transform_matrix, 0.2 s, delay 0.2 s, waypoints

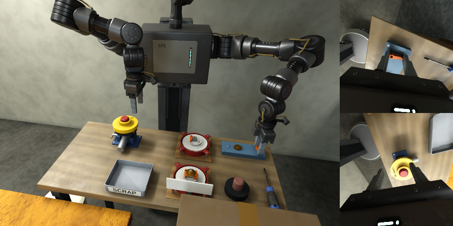R 420 -147 1051, 0 0 -100, 99 -16 0, 70. L 482 376 895, 0 0 -100, 100 0 0, 36. Base. Camera 1214 10 1552, -83 -2 -56, -4 100 2
right matrix: 0.156 0.988 0.000 0.420 0.988 -0.156 -0.001 -0.147 -0.001 0.000 -1.000 1.051; gripper: 0.070
left matrix: -0.001 1.000 0.004 0.482 1.000 0.001 -0.001 0.376 -0.001 0.004 -1.000 0.895; gripper: 0.036
base: 0.000 0.000 0.000

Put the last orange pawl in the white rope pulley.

right matrix: 0.158 0.987 0.001 0.420 0.987 -0.158 0.001 -0.146 0.001 0.001 -1.000 1.052
left matrix: -0.178 0.984 0.003 0.480 0.984 0.178 0.000 0.362 -0.001 0.003 -1.000 0.931; gripper: 0.000
